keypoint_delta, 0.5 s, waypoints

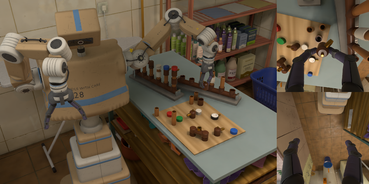R -305 710 932, 0 100 0, 94 0 35, 126, tips 0 -74 146, 0 74 147. L 347 890 1469, -2 100 0, 73 1 69, 26, tips 0 21 144, 0 -21 146. Base. Camera 1826, -2 53 85, 100 4 0

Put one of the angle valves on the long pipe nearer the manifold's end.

R500500500 L597453559497500477503500527t500460474i500556455 B500500500
